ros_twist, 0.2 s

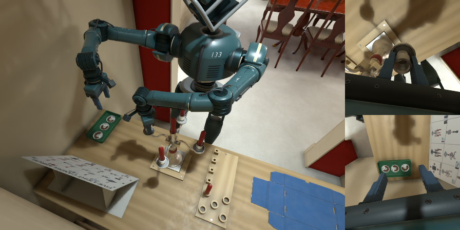R 437 -339 362, 0 0 -100, 98 21 -1, 66. L 408 -138 236, 0 4 -100, -71 -71 -3, 30. Base. Camera 840 176 961, -59 -26 -77, -41 91 1

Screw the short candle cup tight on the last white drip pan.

right_twist: {linear: {x: 0.000, y: 0.000, z: 0.000}, angular: {x: 0.00, y: 0.00, z: 0.00}}
right_gripper: {position: 0.066}
left_twist: {linear: {x: -0.003, y: -0.002, z: 0.000}, angular: {x: 0.02, y: 0.05, z: -1.16}}
left_gripper: {position: 0.045}
cmd_vel: {linear: {x: 0.000, y: 0.000}, angular: {z: 0.00}}
